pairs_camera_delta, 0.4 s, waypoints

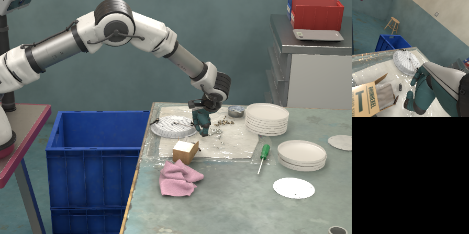R 82 56 1924, 3 91 42, -30 -39 87, 7, tips 17 31 105, 18 63 108, 6 43 73, -10 40 65. Camera 869, 2 -92 -40

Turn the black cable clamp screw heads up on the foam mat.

position x=-15 y=+36 z=+36 rotation rx=+3.8 ry=-17.5 rz=-15.6 grip=+7 thumb thumb_x=+0 thumb_y=-5 thumb_z=+2 index index_x=-1 index_y=+5 index_z=+0 middle middle_x=+0 middle_y=+0 middle_z=+1 ring ring_x=+0 ring_y=+0 ring_z=+1
